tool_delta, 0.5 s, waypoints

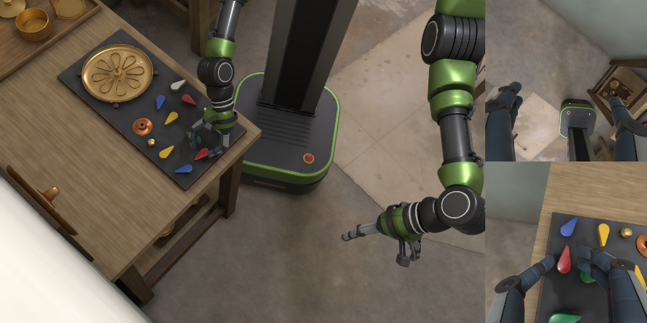R -31 1198 582, -40 83 -39, -84 -16 52, 33, tips 0 -26 145, 12 25 147, -12 25 147. L 368 972 252, -2 100 -8, -98 0 21, 126, tips 0 75 145, 12 -74 147, -12 -74 147. Base. Camera 1264, 6 91 41, 100 -7 0

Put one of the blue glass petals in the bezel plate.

R483494524499501501501t500500501i500500500m500500500 L500500500500500500500 B500500500
